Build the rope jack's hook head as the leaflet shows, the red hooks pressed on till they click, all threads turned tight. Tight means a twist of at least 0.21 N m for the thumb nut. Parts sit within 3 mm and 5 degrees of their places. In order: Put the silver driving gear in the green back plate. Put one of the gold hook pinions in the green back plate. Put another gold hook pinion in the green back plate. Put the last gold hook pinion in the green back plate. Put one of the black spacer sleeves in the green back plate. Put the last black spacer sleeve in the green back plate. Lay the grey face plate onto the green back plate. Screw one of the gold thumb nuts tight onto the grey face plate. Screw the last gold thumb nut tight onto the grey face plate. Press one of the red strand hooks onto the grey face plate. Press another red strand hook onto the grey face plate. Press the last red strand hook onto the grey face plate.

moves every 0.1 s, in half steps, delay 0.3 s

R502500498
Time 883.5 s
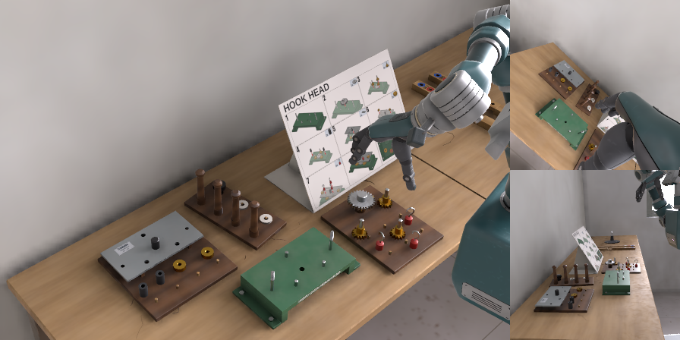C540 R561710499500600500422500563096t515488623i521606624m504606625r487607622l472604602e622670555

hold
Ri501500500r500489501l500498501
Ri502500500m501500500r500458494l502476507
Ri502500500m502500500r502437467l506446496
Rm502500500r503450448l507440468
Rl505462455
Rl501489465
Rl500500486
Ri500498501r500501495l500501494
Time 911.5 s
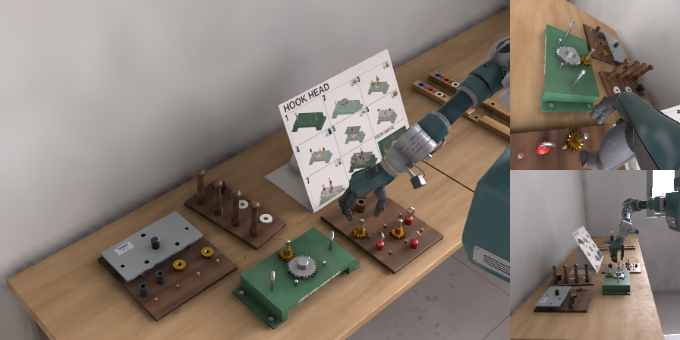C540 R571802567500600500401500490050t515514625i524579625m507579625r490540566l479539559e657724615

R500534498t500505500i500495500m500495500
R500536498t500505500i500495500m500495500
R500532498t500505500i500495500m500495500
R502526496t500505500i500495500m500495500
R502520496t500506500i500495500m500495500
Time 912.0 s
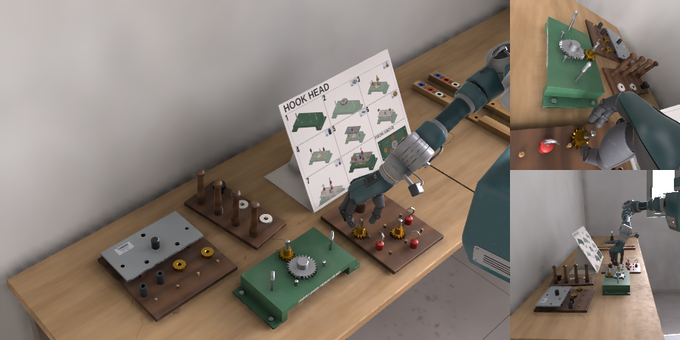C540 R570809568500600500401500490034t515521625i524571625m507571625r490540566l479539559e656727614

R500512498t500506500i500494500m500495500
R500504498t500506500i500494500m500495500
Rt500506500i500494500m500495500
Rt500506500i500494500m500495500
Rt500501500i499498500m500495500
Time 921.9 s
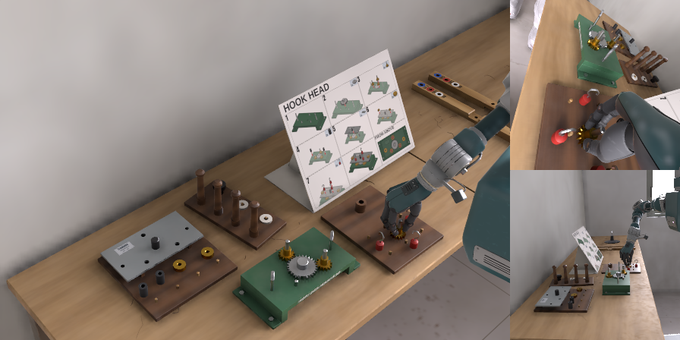C540 R594815567499600500402500481012t515531625i524558626m506559626r490540566l478539560e682729609

R500486496r500500497
R500470498r500500497l501500498
R500446498t501512496m499493497r500500497l500500498
R494426494500502500500r500500497l500500498
R470422476500506500500t501514495i498494498m499492496l500500498
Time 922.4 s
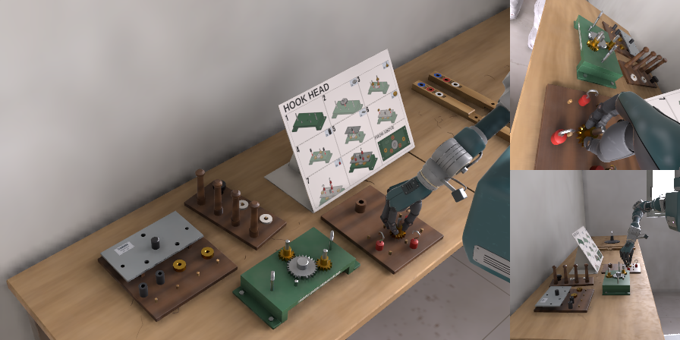C540 R594813567500600500402500481010t516534625i524559625m507560626r490540562l479540556e682729609

R444432456500512498500t501515495i498493498r500501497l500501498e430486528
R425450442500516498500l500501498e380496533
R415466436500516500500l500501498e358502527
R412476433500518500500r500501499
R412480433500518500500
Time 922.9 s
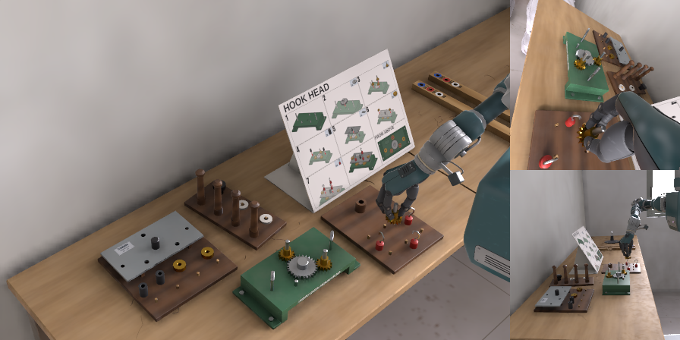C540 R587796562500600500401500487010t516535624i524559625m506559625r490541558l478540553e678725611

R414482431500518502500
R414482431502520502500r499501499l500501500
R414482431502520500500e356506459
R412482433500520500500e370502450
R412480433500518502500e383500443
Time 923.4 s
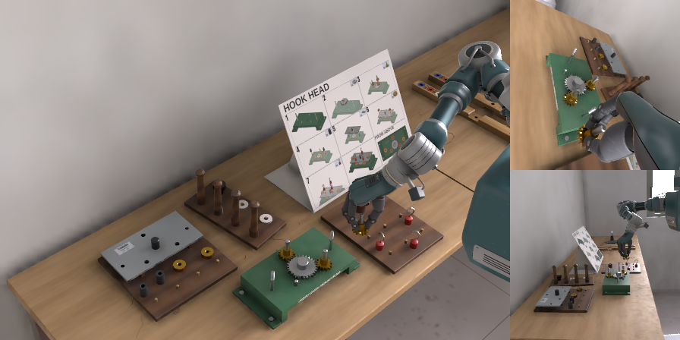C540 R564790545500600500400500503009t516535624i524559625m506559625r490542556l478541551e638727613

R412484433500518502500
R414500432502518500500
R417516436502518500500
R434542449500516502500
R455562463500514502500
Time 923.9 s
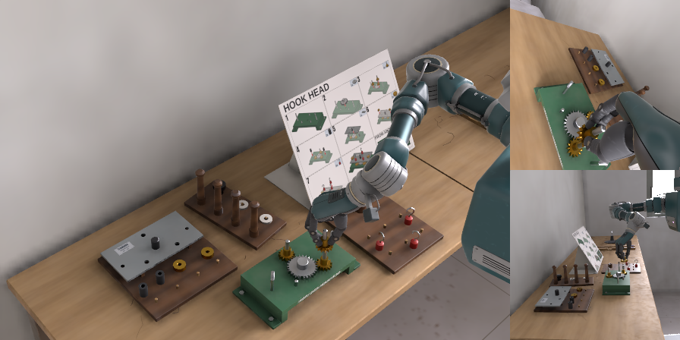C540 R543787530500600500402500519009t516535624i524559625m506559625r489542556l478542551e604728600

R478560480500508502500
R491540493500504502500
R500522500
R502510500
R502504498
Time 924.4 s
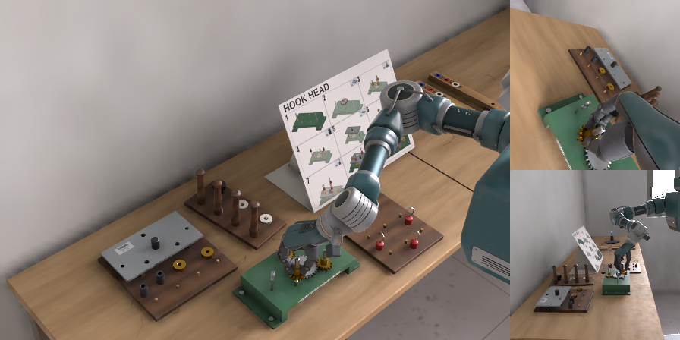C540 R528798518500600500405500532009t516535624i524559626m506559625r489542556l478542551e589736584

hold
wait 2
Rt500515495r500501500
hold
R502500500
hold
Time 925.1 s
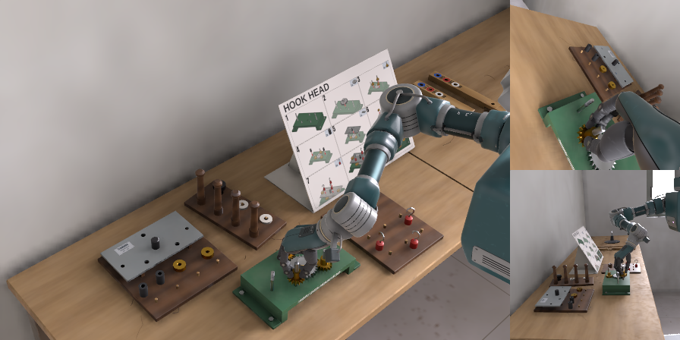C540 R527801518500600500405500532009t516535624i524559626m506559625r489542556l478542551e589738584

hold
R502498498
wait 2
R502500498500490502500
R502504498500480504500
R504504500500474504500
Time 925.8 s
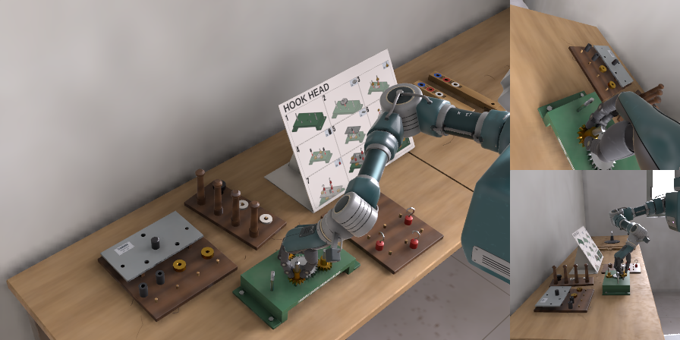C540 R528801519500600500405500532009t515535624i524559625m506560625r490543556l478542551e589738584

R504504500500474504500
R504506500500484502500
R502512498
R500514498
R500516496
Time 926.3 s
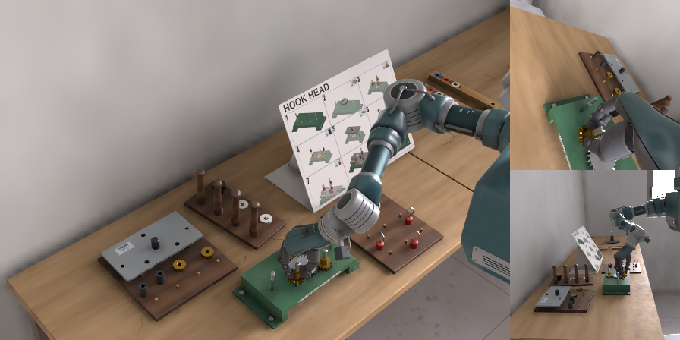C540 R528802519497600500401497517009t515535624i524559625m506560625r490543556l478542551e592737587

R502516498
R502514498
R502508498
hold
hold
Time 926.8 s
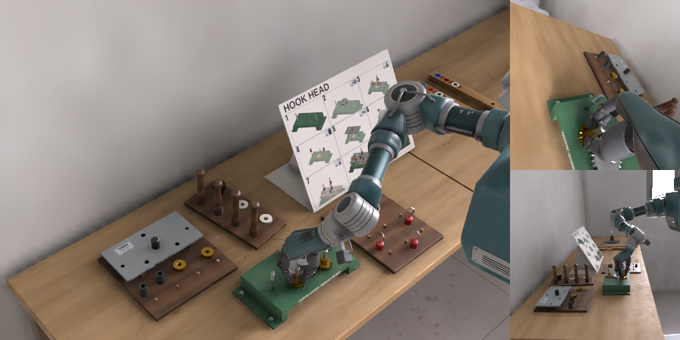C540 R528805519497600500401497514009t515535624i524559625m506560625r490543556l478542551e592739587

R502500498t500510497i499494498m500494498
Rt500504499i500498499m500498499
Rt500499500i500501500m500501500
R502498498500502500500t500499500i500501500m500501500
R502490498500500500500t500498500i500502500m500501500
R500478498500498498500t500498500i500502500m500502500
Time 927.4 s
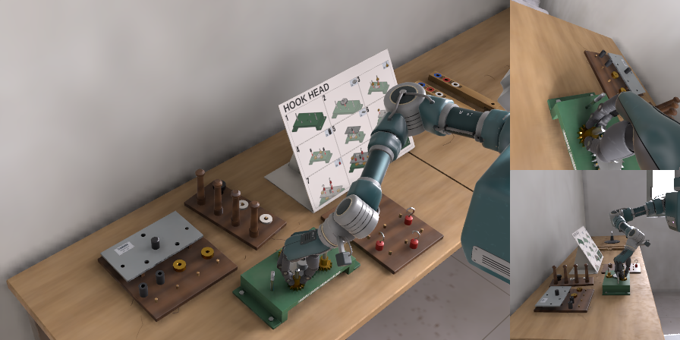C540 R528807519497600500401497514010t515534625i524559626m506560626r490543556l478542551e592740587

R500458498t500494500i499505500m500505499r500499501l500499501
R500442498500500498500t500490500i500510500m500511499r500500503l500500503
R500432498502500498500t500485500i500514500m500514500r500498506l500499504
R500432498502500498500m500510500r500499503l501498506
R500444498r500497504l501498503
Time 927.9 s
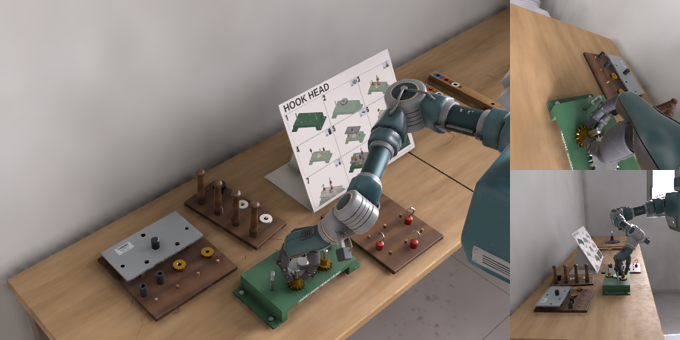C540 R528802519498600499401498514018t515531625i524563626m506564626r490543556l478542551e592737588

R500462498500500498500m500501500r500499505l501500502
R500482498l500500502
Rr500500502
Rr500500501
Rl501499501
